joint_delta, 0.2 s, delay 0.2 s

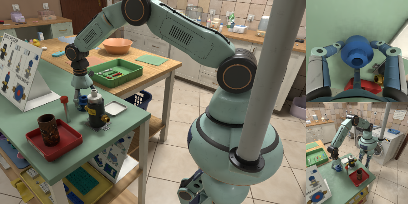R joints 2 55 69 1 50 -157, 621 -18 869, -1 1 -100, -91 42 1, 73, tips 0 -43 148, 38 23 148, -39 23 147. Torso joints 312. Base. Camera 52 662 1391, 26 -81 -52, -94 -34 5

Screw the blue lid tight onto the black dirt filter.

R500499500500501500482t500531488i462477481m539477482 B500500500
